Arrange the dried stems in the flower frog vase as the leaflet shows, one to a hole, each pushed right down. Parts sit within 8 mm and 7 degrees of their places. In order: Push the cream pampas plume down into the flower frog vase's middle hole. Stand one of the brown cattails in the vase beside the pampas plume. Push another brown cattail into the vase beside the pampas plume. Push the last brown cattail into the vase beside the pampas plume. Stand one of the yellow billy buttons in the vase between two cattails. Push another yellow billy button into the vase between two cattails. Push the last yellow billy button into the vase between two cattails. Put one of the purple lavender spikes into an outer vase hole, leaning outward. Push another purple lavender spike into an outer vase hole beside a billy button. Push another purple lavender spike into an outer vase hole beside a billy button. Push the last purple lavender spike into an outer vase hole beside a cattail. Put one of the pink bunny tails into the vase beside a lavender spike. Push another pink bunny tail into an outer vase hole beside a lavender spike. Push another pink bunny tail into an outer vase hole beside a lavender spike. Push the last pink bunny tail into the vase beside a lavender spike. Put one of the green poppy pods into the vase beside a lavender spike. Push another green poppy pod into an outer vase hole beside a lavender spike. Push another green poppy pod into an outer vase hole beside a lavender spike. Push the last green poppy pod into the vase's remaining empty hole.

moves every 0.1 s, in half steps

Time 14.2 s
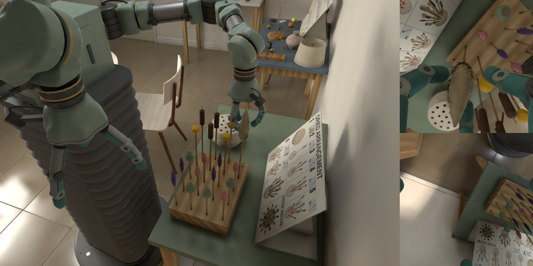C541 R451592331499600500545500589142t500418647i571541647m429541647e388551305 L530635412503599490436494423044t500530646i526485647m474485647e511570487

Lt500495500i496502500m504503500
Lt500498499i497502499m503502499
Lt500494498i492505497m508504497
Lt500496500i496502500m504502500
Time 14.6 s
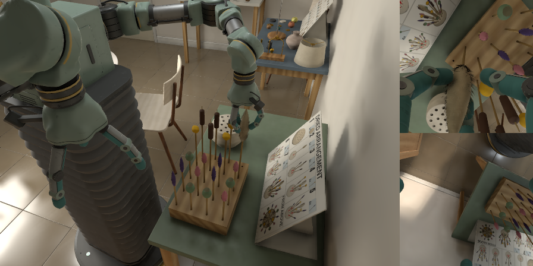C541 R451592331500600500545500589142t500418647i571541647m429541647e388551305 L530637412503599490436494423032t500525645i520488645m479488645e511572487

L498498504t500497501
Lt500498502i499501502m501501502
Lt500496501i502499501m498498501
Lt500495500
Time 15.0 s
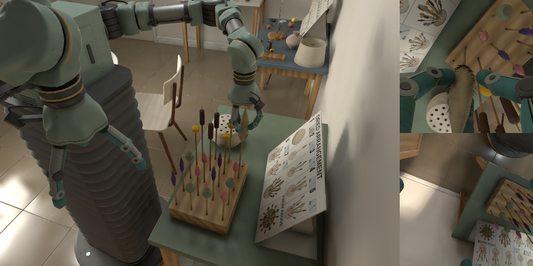C541 R451592331500600500545500589142t500418647i571541647m429541647e388551305 L530637412503599490436494423029t500521647i520488647m480488647e511572487

Lt500494500
Lt500494500
Lt500495500m499500500
Lt500494500
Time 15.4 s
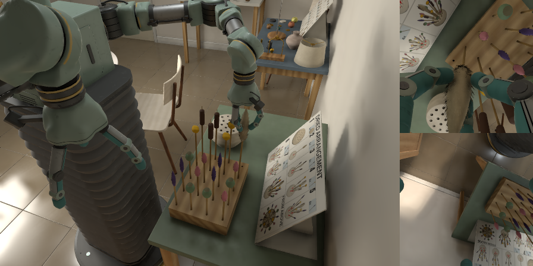C541 R451592331500600500545500589142t500418647i571541647m429541647e388551305 L530637412503599490436494423027t500514647i522488647m478487647e511572487

Lt500494500
Lt500494500
hold
Lt500496497i493504497m507504497
Lt500492495i487507495m512507495
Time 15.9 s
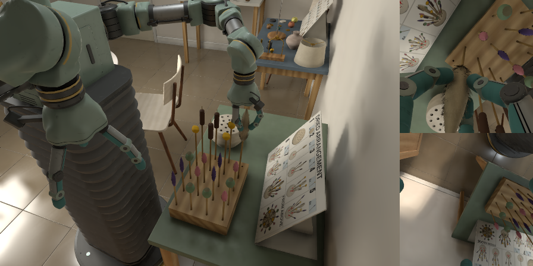C541 R451592331500600500545500589142t500418647i571541647m429541647e388551305 L530637412503599490436494423023t500509647i521488647m479488647e511572487

Lt500489492i484509492m516509492
Lt500492496i490505496m507504497
Lt500493496
Lt500492496i489506495m508504497
Lt500491495
Lm509504496
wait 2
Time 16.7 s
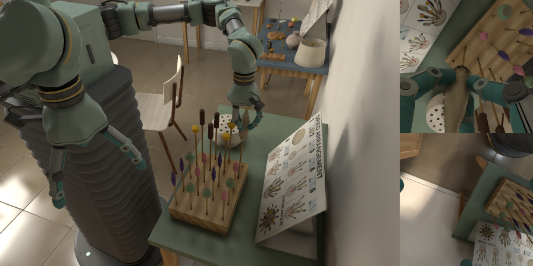C541 R451592331500600500545500589142t500418647i571541647m429541647e388551305 L530637412503599490436494423017t500508646i520490646m482490645e511572487

L498462504t500490494i486508493m511506495
L498430504
L500402504t500490495m510505495
L499398508501498498500i489503496m510502496
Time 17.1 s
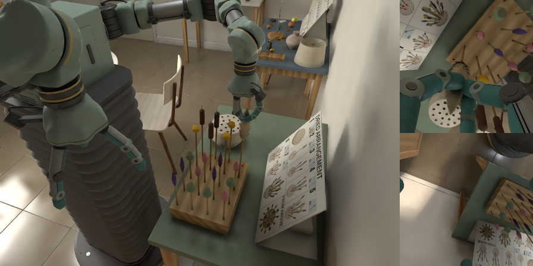C541 R451592331499600500545500589142t500418647i571541647m429541647e388551305 L530628412503599490436494423001t500501642i512496642m488495642e510568487

L501414522501496498500t500495498i493501497m507502497
R498498504 L502434540499496497500i493502497
L504448573499494497500t500506504i504497504m495497504
L505454605499494497500t500504504i502497504m497498504
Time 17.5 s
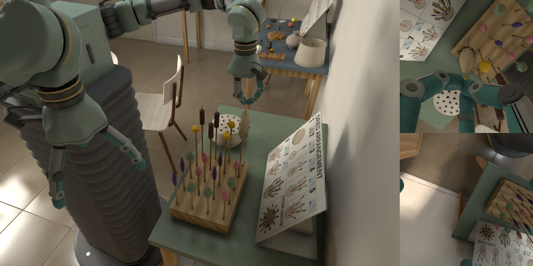C541 R451592331500600500545500589142t500418647i571541647m429541647e388551305 L531617419505599490438495422004t500502644i512494644m488493644e509560492

L502456629500492496500t500503504i501498504
L498458643500492496500i498500502m501500502
L492460647499490497500i496502501m503501501
L490470615i495503500m504502500
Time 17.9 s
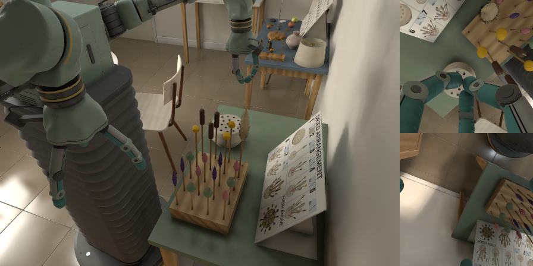C541 R451592332500600500545500589142t500418647i571541647m429541647e388551304 L531610441508599489442496419005t500504647i511493647m488493647e505557512

Li495503499m505503500
Li494504499m505503500
L498496506i494504499m505503500
Lm506503499
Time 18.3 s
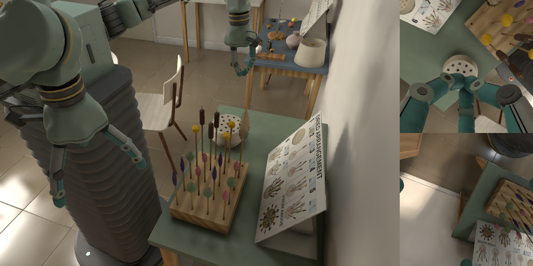C541 R451592332499600500545500589142t500418647i571541647m429541647e389551305 L531609447507599489442496418001t500505647i508495648m491495648e502557519

Lt500497499i495503498m504502498
Lt500495497i493504496m506503496
hold
hold
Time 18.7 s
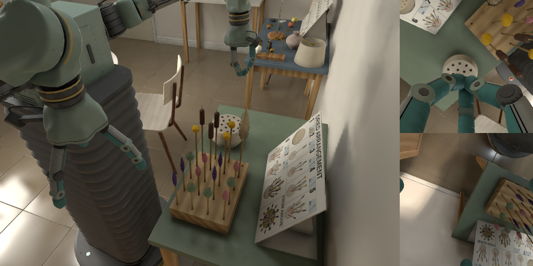C541 R451592332500600500545500589142t500418647i571541647m429541647e388551304 L530609447507599489443496418000t500505647i507496648m492495647e502557520

L498500469500502500500t500497498i495503496m504503497
L500502433499504502500t500509500i505497499m495497500
L501504396498506504500t500520500i517490499m483490500
L501504376500508504500t500530500i522487499m478487500
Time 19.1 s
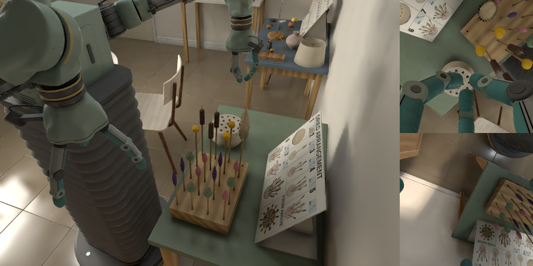C541 R451592332499600500545500589142t500418647i571541647m429541647e389551305 L531610436506599489441494420020t500518647i515491647m484491647e504557512

L497508368500510504500t500522500i519489500
L495510374500510504500
L492516397501508503500
L490520422
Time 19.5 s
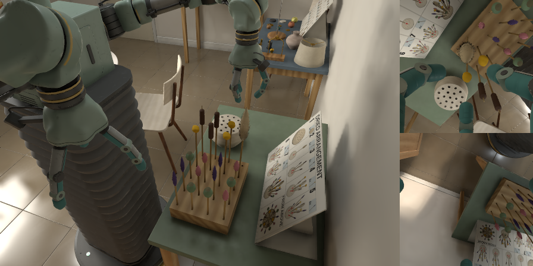C541 R451592331499600500545500589142t500418647i571541647m429541647e388551304 L531612417503599490437494423053t500535647i530483647m470482647e508557493

L492516453500504500500
hold
hold
hold
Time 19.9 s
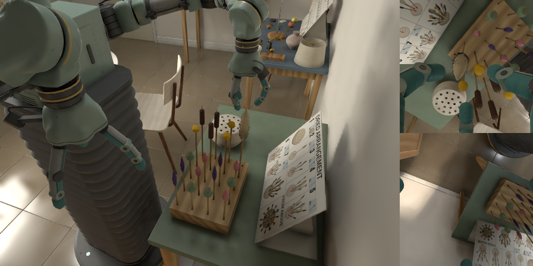C541 R451592331500600500545500589142t500418647i571541647m429541647e388551304 L530614412502599490436494423054t500535647i530482647m470482647e508558486

L498498504
hold
L501504507
L507514514
L510532517
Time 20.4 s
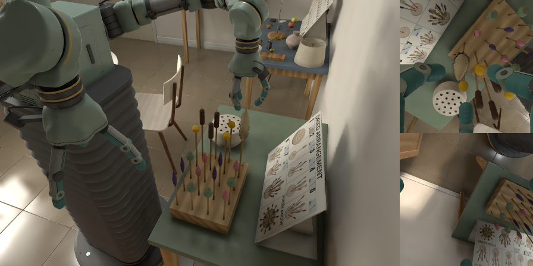C541 R451592331500600500545500589142t500418647i571541647m429541647e388551304 L530615413503599490436494423054t500535647i530482647m470482647e509558487

L507552514
L503572508
L500590504
L498592504t500495500i496503500m504503500
